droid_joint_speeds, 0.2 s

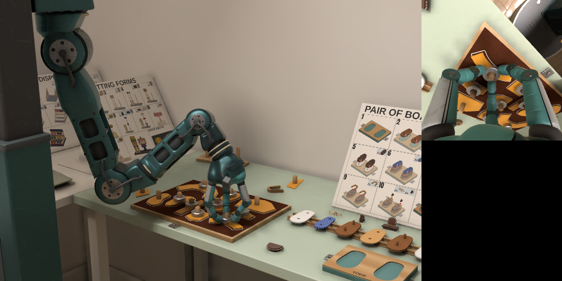R joints 48 9 123 -21 -97 -156, 297 -298 794, 0 0 -100, -15 99 0, 28, tips 0 -23 152, 19 11 151, -19 11 152. Torso joints 572. Base. Camera -736 -1102 1349, 74 61 -27, 63 -77 -1

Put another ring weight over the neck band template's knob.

[0.00, -0.01, -0.01, 0.00, 0.02, 0.01, 0.91, 0.000, -0.033, 0.014, 0.041, 0.029, 0.024, -0.047, 0.027, 0.022, 0.000, 0.000, 0.000, 0.00]
